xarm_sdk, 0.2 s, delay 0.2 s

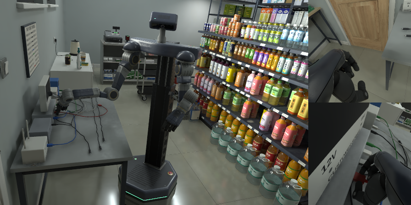R 490 -535 31, 22 -29 -93, -72 -69 5, 7, tips 17 32 106, 18 63 109, 7 45 62, -10 44 55, -22 42 51. L 439 270 155, 0 -34 -94, -100 0 0, 14, tips 17 -27 107, 17 -68 108, 6 -44 74, -10 -40 66, -22 -39 59. Base. Camera 1469 668 752, -84 -39 -37, -46 88 10
right.set_servo_cartesian([489.6, -535.1, 31.4, 177.1, -20.8, -45.0])
right.set_gripper_position(60)
right.move_thumb(16.7, 32.2, 106.1)
right.move_index(17.6, 62.6, 108.7)
right.move_middle(6.6, 45.3, 62.3)
right.move_ring(-9.9, 43.7, 55.4)
right.move_little(-21.8, 41.6, 50.7)
left.set_servo_cartesian([438.5, 269.8, 155.0, -179.9, -20.1, -90.1])
left.set_gripper_position(122)
left.move_thumb(17.0, -26.8, 106.8)
left.move_index(17.3, -67.5, 107.7)
left.move_middle(6.4, -43.8, 74.2)
left.move_ring(-9.9, -40.2, 65.8)
left.move_little(-21.5, -38.7, 59.4)
base.move(0.0, 0.0, 0.0)

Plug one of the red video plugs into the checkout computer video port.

right.set_servo_cartesian([493.1, -535.2, 32.9, 177.3, -21.2, -44.6])
right.set_gripper_position(0)
right.move_thumb(20.7, 55.8, 91.3)
right.move_index(23.7, 38.2, 91.4)
right.move_middle(6.6, 45.4, 62.2)
right.move_ring(-10.1, 43.5, 55.1)
right.move_little(-21.3, 41.4, 51.1)
left.set_servo_cartesian([439.2, 269.3, 154.8, -180.0, -20.1, -90.1])
left.set_gripper_position(126)
left.move_thumb(16.9, -25.9, 106.9)
left.move_index(17.1, -67.9, 107.8)
left.move_middle(6.4, -43.7, 75.0)
left.move_ring(-10.0, -40.3, 65.9)
left.move_little(-21.3, -38.6, 59.3)
base.move(0.1, -0.1, 0.0)
